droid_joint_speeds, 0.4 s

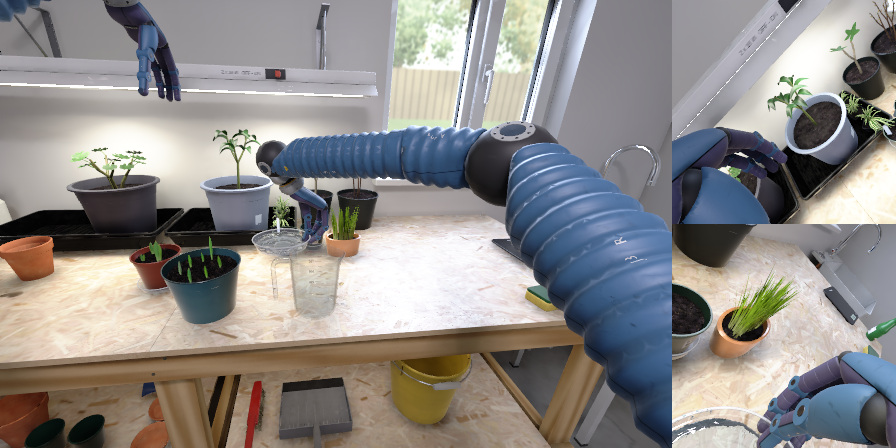R joints 123 10 -113 67 -88 103 -52, 899 -32 124, 1 8 -100, 20 -98 -8, 0, tips 14 35 144, 23 47 144, 7 47 142, -10 43 138. L joints 125 35 -73 70 78 -97 34, 849 268 478, 0 0 -100, -100 0 0, 116, tips 15 27 139, 23 -111 142, 6 -111 142, -10 -112 137. Torso joints 224. Camera 166 -10 442, 93 -13 -36, -13 -99 2

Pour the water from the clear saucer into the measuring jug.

[0.14, 0.10, 0.06, 0.15, -0.08, -0.08, -0.39, 1.00, 0.000, 0.000, 0.000, 0.000, 0.000, 0.000, 0.000, 0.000, 0.000, 0.000, 0.000, 0.000, 0.00, 0.00, 0.00, 0.00, 0.00, 0.00, 0.00, 0.00, 0.000, 0.000, 0.000, 0.000, 0.000, 0.000, 0.000, 0.000, 0.000, 0.000, 0.000, 0.000, 0.000]
